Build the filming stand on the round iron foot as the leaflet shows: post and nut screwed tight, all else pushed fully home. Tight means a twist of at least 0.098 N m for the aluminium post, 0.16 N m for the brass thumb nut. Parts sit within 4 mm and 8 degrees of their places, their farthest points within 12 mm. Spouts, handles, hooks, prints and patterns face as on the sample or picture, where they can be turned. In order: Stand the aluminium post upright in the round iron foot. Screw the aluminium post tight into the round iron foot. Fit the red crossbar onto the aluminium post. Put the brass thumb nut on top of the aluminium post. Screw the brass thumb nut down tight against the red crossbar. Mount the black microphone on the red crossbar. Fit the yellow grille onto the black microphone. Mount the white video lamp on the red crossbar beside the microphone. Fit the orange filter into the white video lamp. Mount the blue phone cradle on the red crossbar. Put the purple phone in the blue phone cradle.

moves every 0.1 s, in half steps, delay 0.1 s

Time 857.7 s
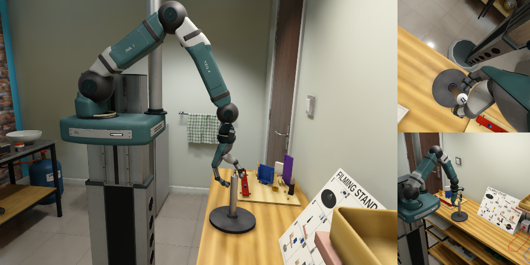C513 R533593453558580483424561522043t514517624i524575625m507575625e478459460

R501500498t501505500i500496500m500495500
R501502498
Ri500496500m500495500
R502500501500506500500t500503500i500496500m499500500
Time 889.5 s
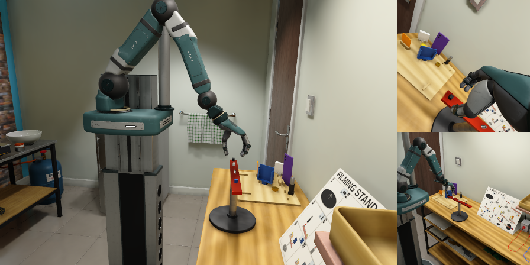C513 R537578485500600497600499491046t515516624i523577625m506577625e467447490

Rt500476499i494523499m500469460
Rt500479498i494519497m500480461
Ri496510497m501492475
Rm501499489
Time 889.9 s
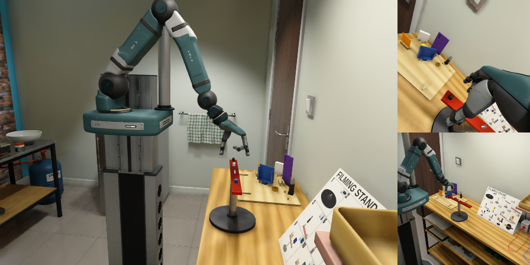C513 R537578485500600497600499491066t515493624i518602625m505545588e467447490

Rm500499494
Ri499501500m500500496
R503486500t500513501i499485502
R509454502503502500500t500516501i499482502
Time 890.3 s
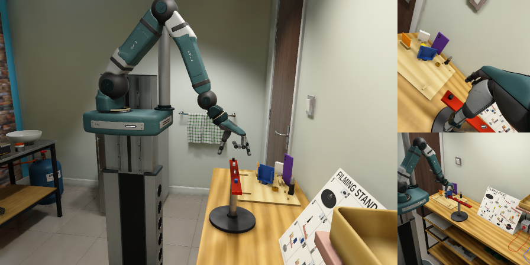C513 R537578485500600497600499491072t515488623i516606624m506544575e467447490

R530434507508508496500t500514501i500485501
R566444515518518493500t500512500i500489500
R599466523524526491500t500513500i500489500
R615488527529530492500t500503500i500499500
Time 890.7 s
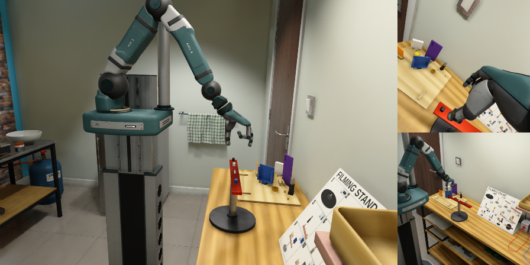C513 R544567486503600503599497484044t515506625i515586626m506544575e463444492

R616498533530530490500t500507500i500495500m500500498
R614500539531530489500t500503500m500499500
R607512541530528490500
R596540543526522492500m500500501
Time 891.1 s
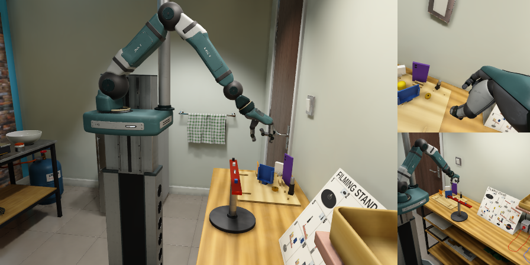C513 R572565495513596526591498460031t515515625i515578626m506543574e477456494

R575570537520516493500t500505499i500494499m500500499
R543600526512508494500t500501500i500500499m500501500
R518618516i500501500
R506626512m500500501
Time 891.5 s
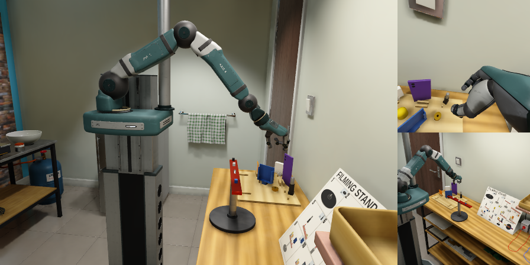C513 R586578502519592535587501451026t515518624i515574625m506543574e487468496

R505626514500498497500
R508624519500496497500
R510616523498496499500
R511600526500496500500
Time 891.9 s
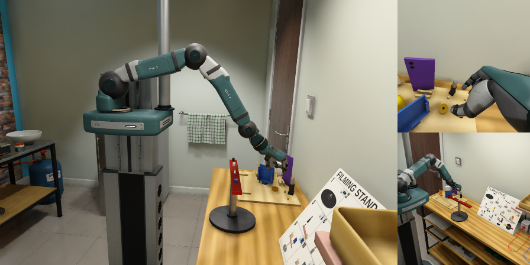C513 R588605505519591536588500452029t515516625i515577625m506544575e497489497

R510576523500496500500
R505538514
hold
hold
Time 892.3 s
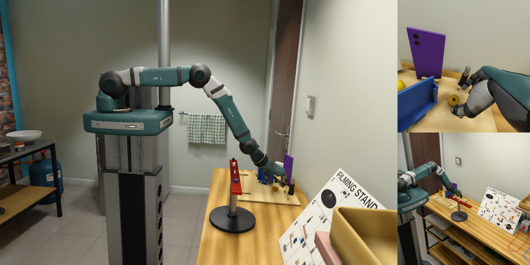C513 R590621510518591536589501455029t515516625i515577625m506544575e500504500

R498500499
hold
hold
R498500499
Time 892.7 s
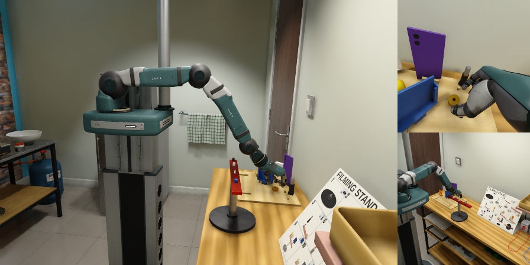C513 R590621510518591536589500455029t515516625i515577625m506544575e500504500

hold
R501500498
hold
R500500500
Rt500504500i500497500
R502516507i500496500m500500499
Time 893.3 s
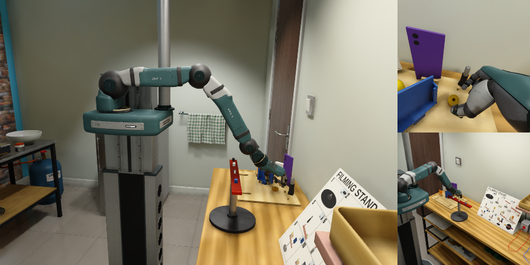C513 R590621510518591536589500455029t515516625i515577625m506544575e500504499

R505534514500498500500i500498500
R506534515t500504499i500497499
R504524511498498499500t500501500i500499500
R502512504t500499500m500500501
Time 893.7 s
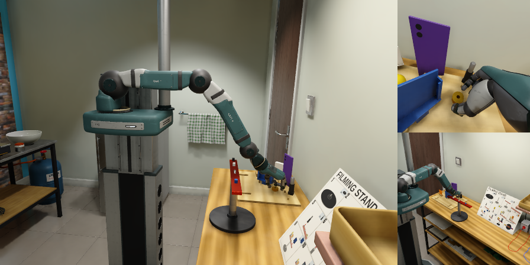C513 R591626512518591537590501456023t515520624i515574625m506543574e500510501

Ri500501500
hold
hold
Rt499499500
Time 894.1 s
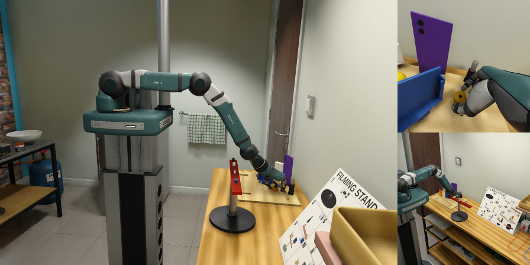C513 R591628513518591536590500456023t516520624i515574625m506543575e501511501

hold
Rt499498500
hold
R500502500500500500500t499502500i500498500
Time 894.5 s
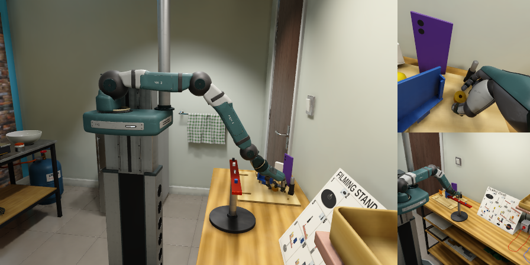C513 R591628513518591536590500456023t516521624i515574625m506543575e501511501

Rt500504500i500496500
hold
Rt500504500i500496500
Rt499504500i499496500
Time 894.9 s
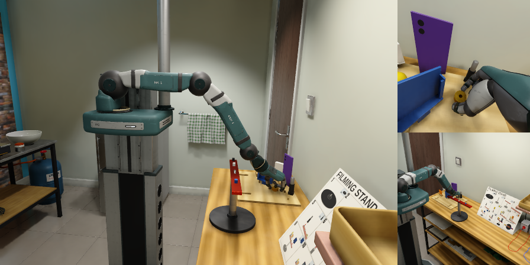C513 R591628513518591536590500456020t516522624i516571625m506543575e501511501

Rt499504500
Rt499499500i500496500
Rt499499500i500496500
Ri500495500
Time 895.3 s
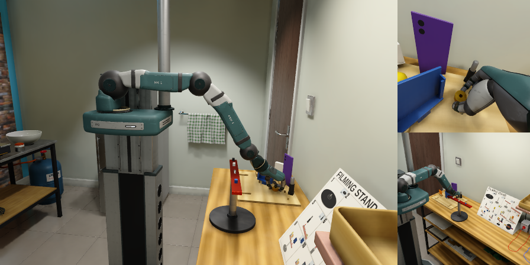C513 R591628513518591537590500456017t516523625i515567625m506543575e501511501

R498502499t499503500i500499500
Rt500507499i501496499m500500498
Rt500511498i501492498m500500497
Rt500511497i501491497m500500497
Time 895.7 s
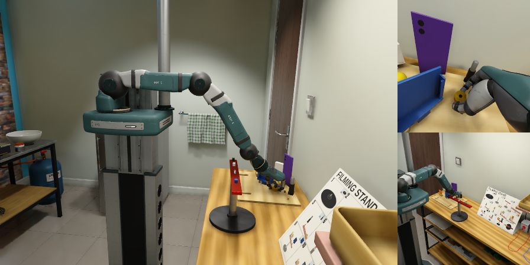C513 R591628513518591536590500456015t516524625i515565625m506544574e501511501

Rt499512497i501490497m500500497
Rm500500497
R498492496t500511498m500500497
R496482492500502500500m500500497
R494470485t501507499i501493499m500500497
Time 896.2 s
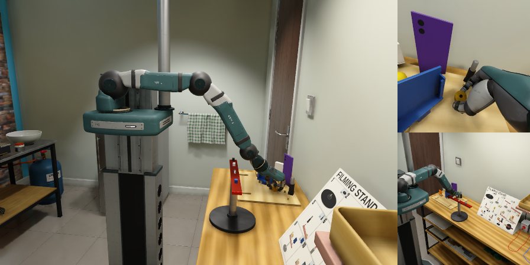C513 R591627512517591536590500456014t515525624i515565625m506544569e501511501

R490460477501504498500t501505499i501496499m500500497
R481446463500506500500i501495499m500501498
R468434446500508500500t501506499i501493498
R455432430500512500500t501508499i501492498
